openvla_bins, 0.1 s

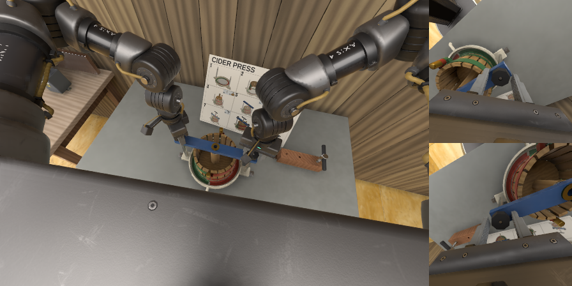R 137 41 581, 1 45 89, -91 -38 20, 48. L -129 -25 612, 0 45 89, -47 -79 40, 48. Base. Camera 1495, 0 -46 -89

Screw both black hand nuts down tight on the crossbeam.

128 128 128 128 112 96 18 128 128 128 128 112 96 18 128 128 128
